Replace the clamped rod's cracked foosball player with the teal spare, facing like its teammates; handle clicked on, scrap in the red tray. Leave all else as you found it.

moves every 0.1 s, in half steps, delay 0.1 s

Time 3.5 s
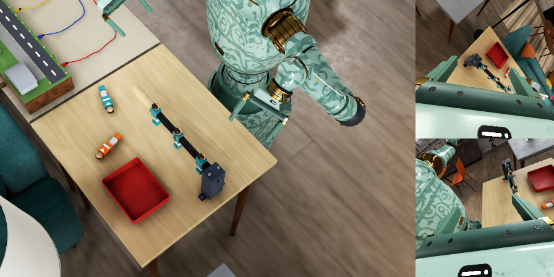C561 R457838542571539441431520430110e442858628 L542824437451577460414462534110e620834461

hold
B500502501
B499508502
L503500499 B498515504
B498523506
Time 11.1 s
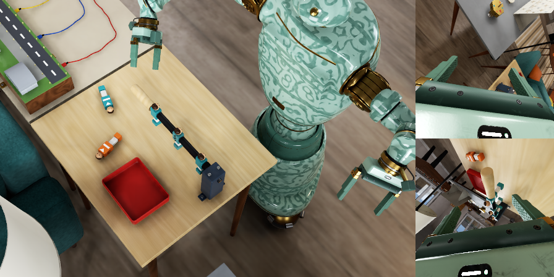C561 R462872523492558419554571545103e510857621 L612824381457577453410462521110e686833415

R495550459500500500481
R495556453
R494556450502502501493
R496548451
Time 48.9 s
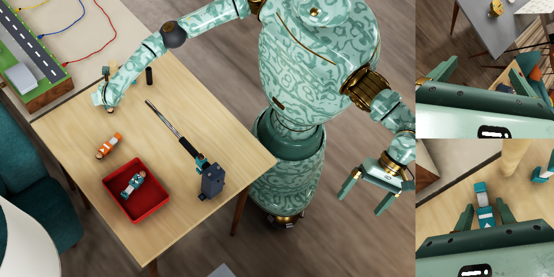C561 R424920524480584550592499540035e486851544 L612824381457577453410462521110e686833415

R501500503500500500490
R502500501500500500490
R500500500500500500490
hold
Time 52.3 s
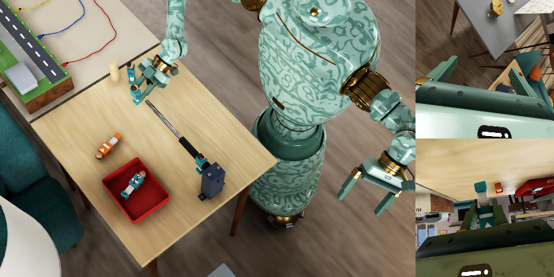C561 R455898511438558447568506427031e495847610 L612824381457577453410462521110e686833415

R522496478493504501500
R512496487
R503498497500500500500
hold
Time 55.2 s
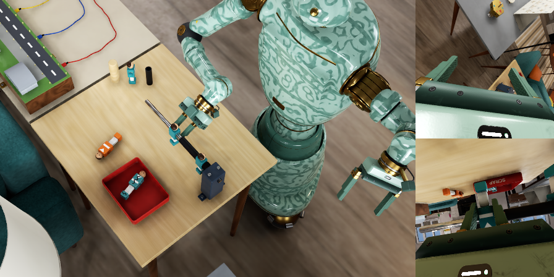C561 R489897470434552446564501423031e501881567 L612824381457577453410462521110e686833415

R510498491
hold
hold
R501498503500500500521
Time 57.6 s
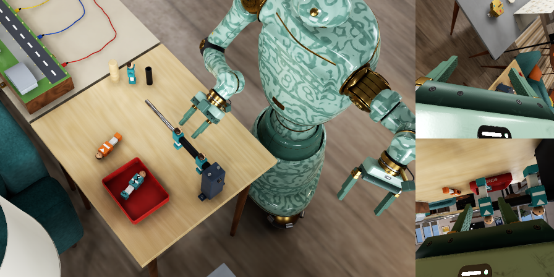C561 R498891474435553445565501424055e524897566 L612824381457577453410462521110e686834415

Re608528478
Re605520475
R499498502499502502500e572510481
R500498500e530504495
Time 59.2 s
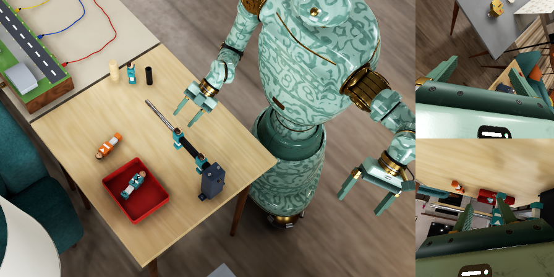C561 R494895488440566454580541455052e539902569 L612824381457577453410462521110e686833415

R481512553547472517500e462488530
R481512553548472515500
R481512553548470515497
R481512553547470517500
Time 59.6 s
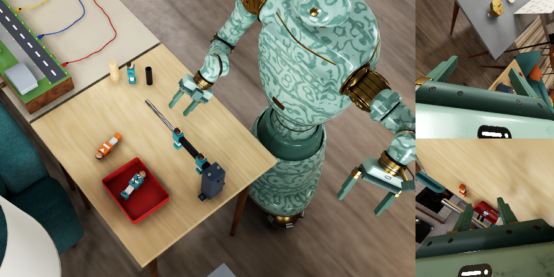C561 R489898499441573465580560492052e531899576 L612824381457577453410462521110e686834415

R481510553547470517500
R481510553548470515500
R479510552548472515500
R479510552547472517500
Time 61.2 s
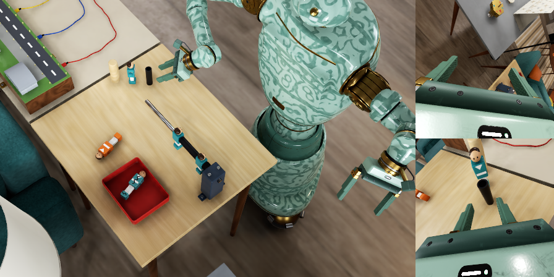C561 R472905542419559503506503600049e506865611 L612824381457577453410462521110e686834415

hold
hold
hold
R493506501
R484512502
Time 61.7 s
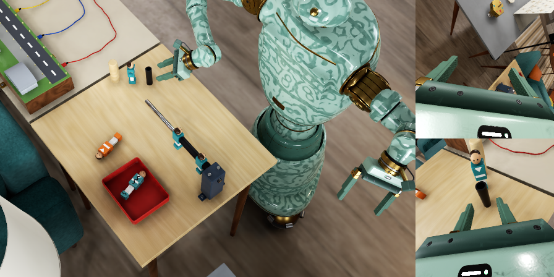C561 R472905543418557503504499600049e506864612 L612824381457577453410462521110e686833415

R471520502
R463526500500500500497
R461528502
R462526502501500498496
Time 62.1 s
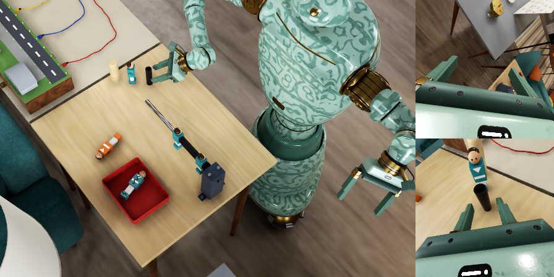C561 R466909543418557504504499600048e505863612 L612824381457577453410462521110e686833415

R471520502
R480514501498498499500
R491506501
hold
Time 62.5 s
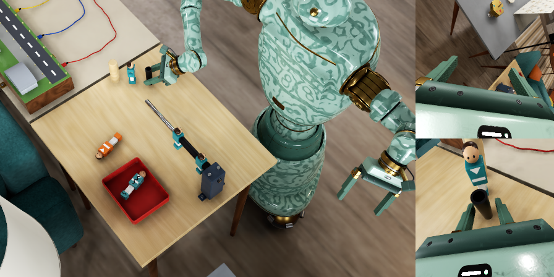C561 R459914543418558503503499600044e503862611 L612824381457577453410462521110e686834415

hold
R500500500500500500460
R500500500500500500460
R500500500500500500477
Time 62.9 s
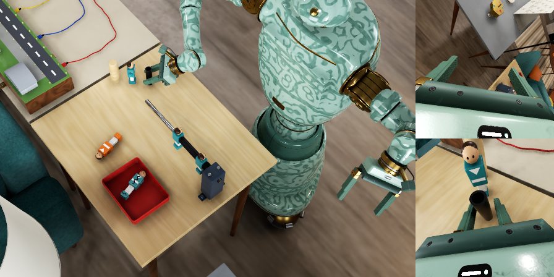C561 R459914543418558503503499600024e503862611 L612824381457577453410462521110e686833415

hold
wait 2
R500488500
R501474498498500499500
R495462491488502491500
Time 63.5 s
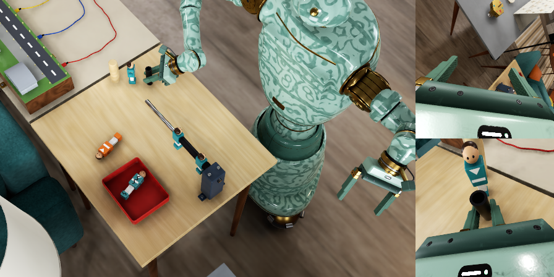C561 R459913543418558503503499600023e503861611 L612824381457577453410462521110e686834415

R493458480478502480500
R492466471467502470500
R491480464458500464500
R489486463457500461500
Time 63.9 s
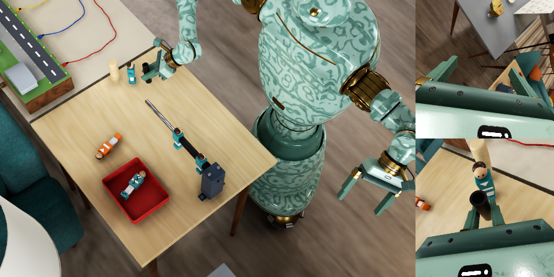C561 R458906539427568495505514599023e501854613 L612824381457577453410462521110e686833415

R490484461455500461500
R490484460455502461500
R490482460455502463500
R490480460455500463500
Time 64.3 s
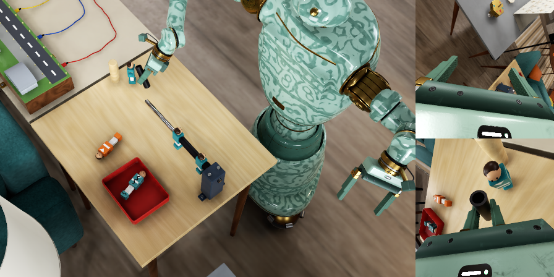C561 R456903531448580471514542590023e499844616 L612824381457577453410462521110e686834415

R491480462455500461500
R490478461455502461500
R488478461455502463500
R490478461455502463500
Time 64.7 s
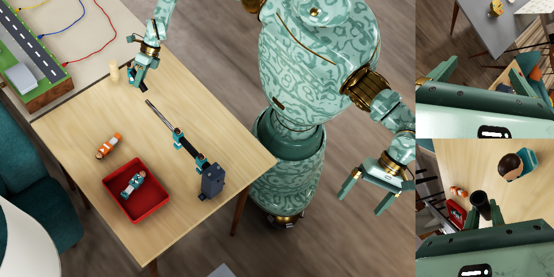C561 R454899522471578445530562572023e499841617 L612824381457577453410462521110e686834415

R492476460457502463500
R499478459462500470500
R508482458473500476500
R517488464484500485500
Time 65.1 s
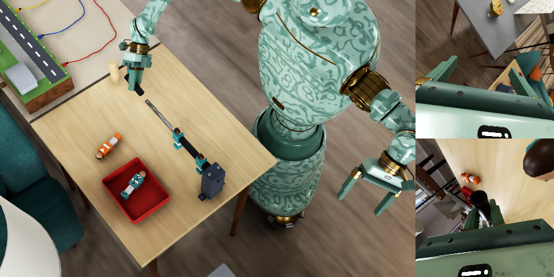C561 R452894514489563423548571551023e498846615 L612824381457577453410462521110e686834415

R517494473493500495500e495506491
R512500487
hold
R502500501
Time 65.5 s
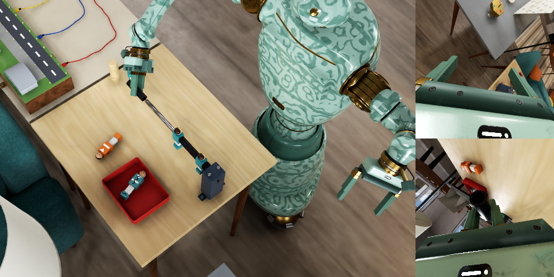C561 R455893508492558419553571546023e497849613 L612824381457577453410462521110e686834415

hold
hold
R504498495
R507498492
R509500488
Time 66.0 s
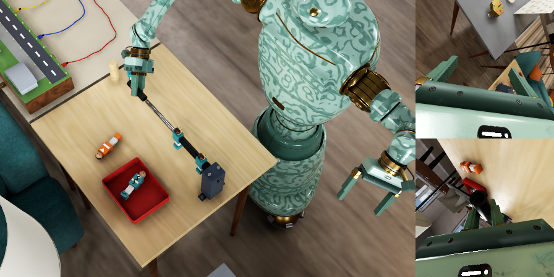C561 R455893508492558419553571546023e497849613 L612824381457577453410462521110e686834415

R509500488
R509498488
R510498491
hold
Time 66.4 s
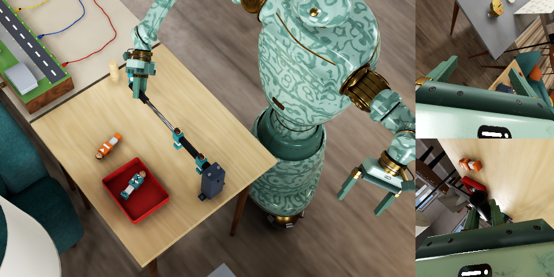C561 R457893505492558419553571546023e497849612 L612824381457577453410462521110e686834415

hold
hold
R508500490
R517500479
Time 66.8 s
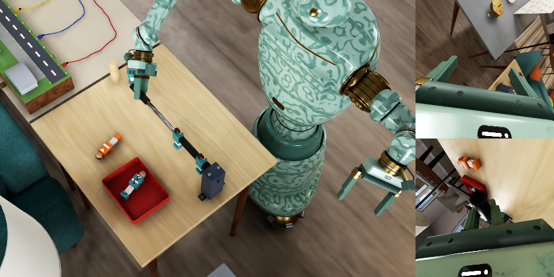C561 R458893505492558419553571546023e497850611 L612824381457577453410462521110e686834415

R533498461
R545498447
R552498439
R554498435
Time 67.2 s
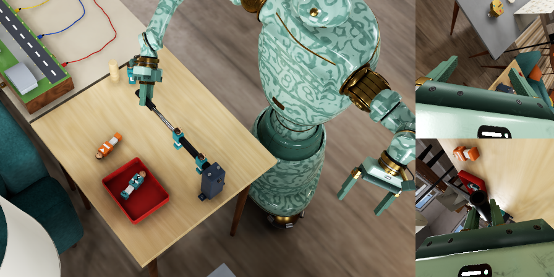C561 R464893497492558419553571546023e496853608 L612824381457577453410462521110e686834415

R554498435
R553498437
R548498446
R537498457
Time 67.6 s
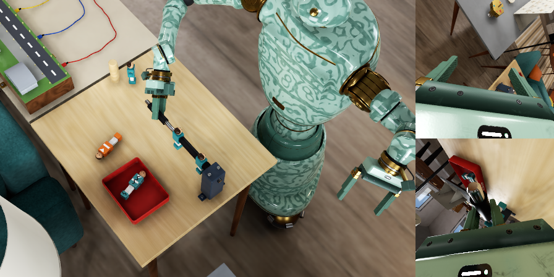C561 R475892483492558419553571546023e494862598 L612824381457577453410462521110e686834415

R527498470
R518498481
R508498490
R503498497
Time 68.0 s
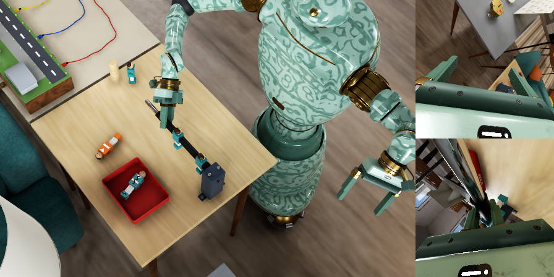C561 R481892476492558419553571546023e494866592 L612824381457577453410462521110e686834415

hold
hold
R500498500500500500523
hold
hold
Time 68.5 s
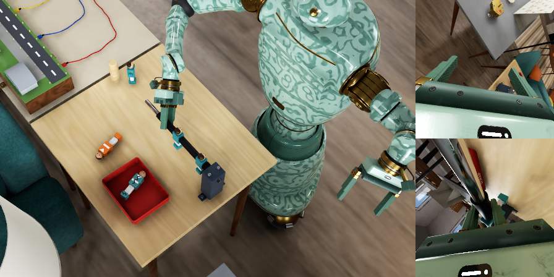C561 R482892475492558419553571546043e494867591 L612824381457577453410462521110e686834415

hold
R501498507
R502490516
R503480531504500501505
R505470547510500508500
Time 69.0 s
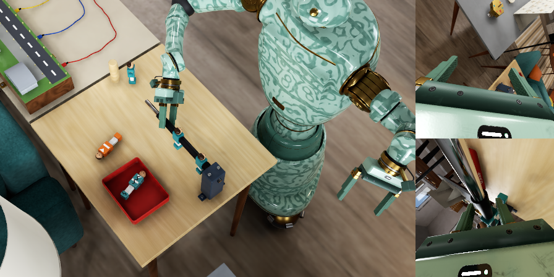C561 R482891477492558419553571546046e494866593 L612824381457577453410462521110e686834415

R506468554519498518504
R505474552532498528500
R500486549542498536500
R492496553545500539500
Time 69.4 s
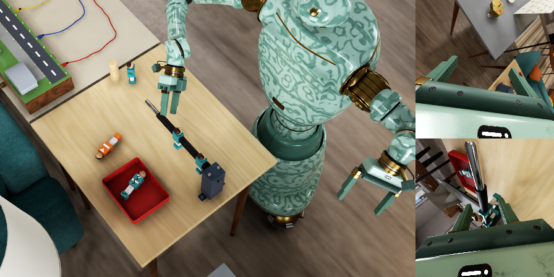C561 R483885487485567427544570556055e492857599 L612824382457577453410462521110e686834415

R484504561546500540500
R477512568546498540500
R471516572546498540500
R469520578547500538500
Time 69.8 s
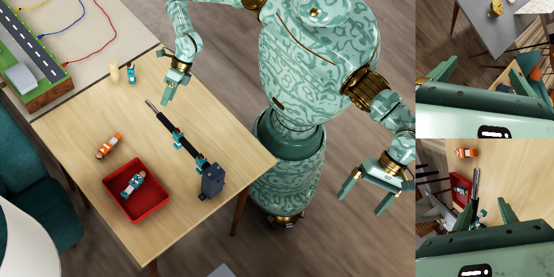C561 R480886500464580452524558578055e490853597 L612824381457577453410462521110e686834415

R464526585545500537500
R459530591545498539500
R455534596545498539500
R453538595543500539500
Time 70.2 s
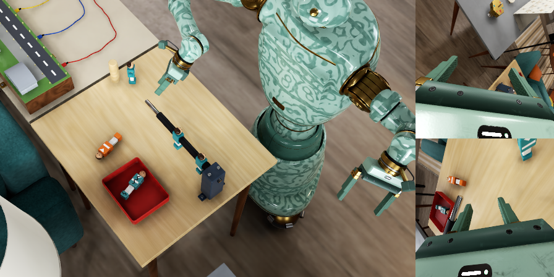C561 R472891517441578477510535593055e491851601 L612824381457577453410462521110e686834415

R455538592540500535500
R458536584536500529500
R464528568529500524500
R476520544519500516500
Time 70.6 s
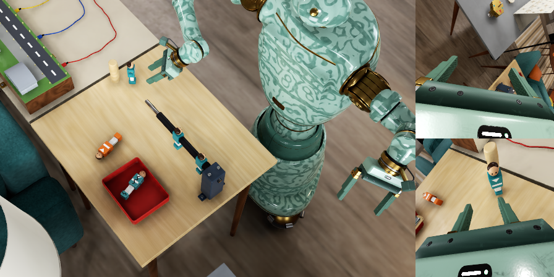C561 R463899537423564497503508600055e495849608 L612824381457577453410462521110e686834415

R489510523510500508500
R496504509
hold
hold
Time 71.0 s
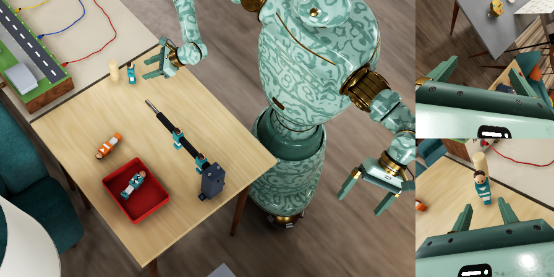C561 R459902543418557503503499600055e496849610 L612824381457577453410462521110e686834415

hold
R493504501
R484510502
R473520504500498500500
R464528505500498500497
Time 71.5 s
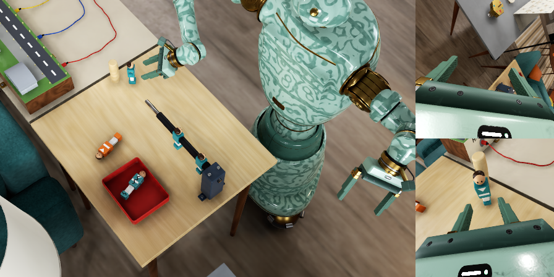C561 R458903543418558503503499600055e496849610 L612824381457577453410462521110e686834415

R460528503
R462526502
R471520502
R480514501
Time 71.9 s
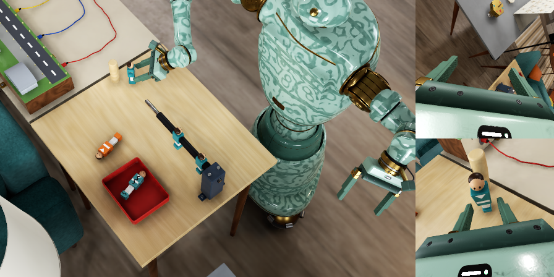C561 R450909544418558502502499600052e495850609 L612824381457577453410462521110e686834415

hold
R498500499
hold
R500500500500500500460
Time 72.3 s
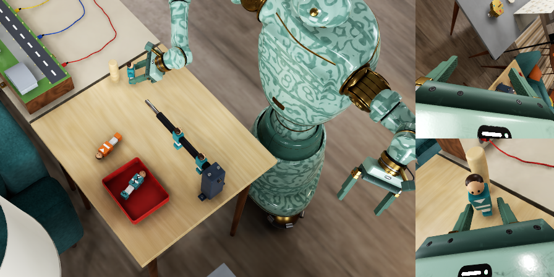C561 R447911544418558502502499600052e495850609 L612824381457577453410462521110e686834415

R500500500500500500460
R500500500500500500460
R500498500500500500490
R500498500500500500490
R500498500500500500490
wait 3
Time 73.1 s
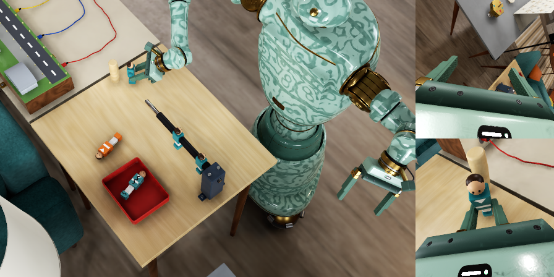C561 R447911544418558502502499600031e495850609 L612824381457577453410462521110e686834415

hold
R502490501
R503478499499498502500
R503462486499490502500
R506454468500480500500
R511462444500464500500
